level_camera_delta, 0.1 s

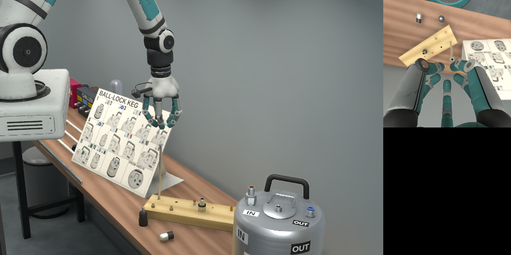R -75 558 1477, 4 100 3, 16 -4 99, 29, tips 0 -22 146, 22 -7 146, 13 18 147, -13 19 146, -21 -7 147. Base. Camera 859, 1 36 93, 100 -2 0

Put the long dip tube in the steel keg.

R491502511497500504501t500500500i500500500m500500500r501499500l501500500
